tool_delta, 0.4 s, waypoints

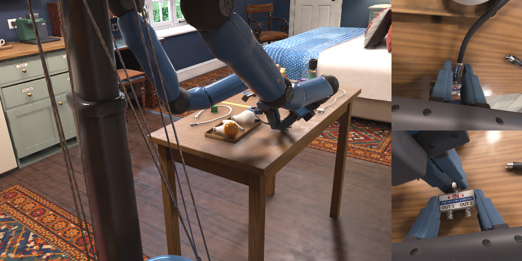R 318 527 1308, -51 77 39, 61 1 79, 54. L 286 533 1331, 32 95 8, 59 -26 77, 18. Base. Camera 559, -2 38 93, 100 5 0

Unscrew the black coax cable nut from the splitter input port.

R500500500500500499490 L500498500472500506489 B500500500
